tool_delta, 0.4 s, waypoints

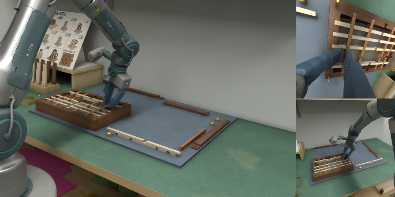R -134 428 1192, -27 95 19, -73 -33 61, 13. Base. Camera 506, 2 32 95, 100 -6 0

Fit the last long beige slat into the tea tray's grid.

R515427475525490554500 B500501500
